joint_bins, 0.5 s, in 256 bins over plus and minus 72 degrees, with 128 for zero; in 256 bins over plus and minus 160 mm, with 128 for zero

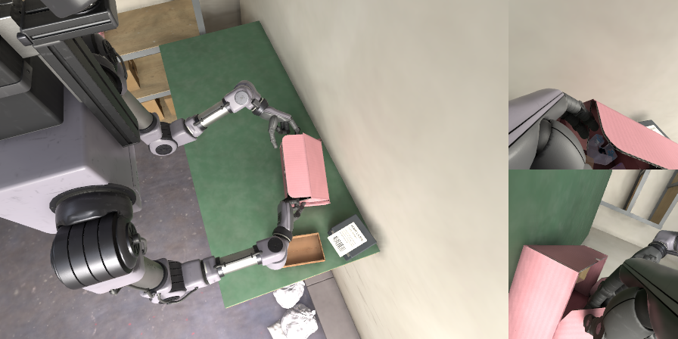R joints -6 4 94 85 -50 -162, 501 -110 120, 94 22 -25, -20 97 11, 0, tips 17 48 121, 22 60 127, 5 56 128, -12 43 55, -28 40 51. L joints 4 -3 110 40 -74 25, 500 90 226, -6 -81 -58, -99 0 10, 60, tips 15 -9 124, 24 -85 125, 5 -84 125, -11 -40 66, -27 -38 59. Torso joints 634. Base. Camera 267 -379 1057, 10 43 -90, 95 -30 -3

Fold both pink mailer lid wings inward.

128 128 128 128 128 128 0 128 129 127 128 128 128 128 129 129 128 128 128 128 128 128 124 128 125 131 136 121 161 128 128 128 128 128 128 128 128 129 128 128 128 128 128 128 128 128 128 128
